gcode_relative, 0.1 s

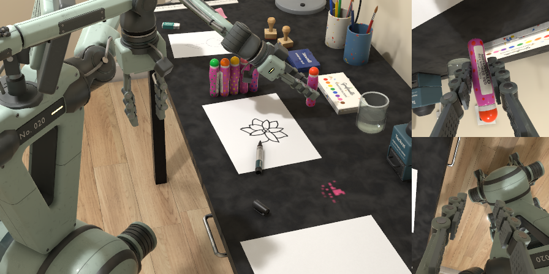R 347 64 261, 0 4 -100, -59 -81 -4, 42. L 477 585 72, 67 42 -61, -52 85 2, 24. Camera 1012 -817 1017, -41 69 -60, 86 52 0

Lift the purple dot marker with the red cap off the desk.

T1 G91 G1 X11.9 Y16.8 Z-1.1 A1.8 B-0.1 C-3.3 S42.4
T2 G91 G1 X3.4 Y-9.2 Z7.5 A1.9 B0.6 C-3.1 S0.5
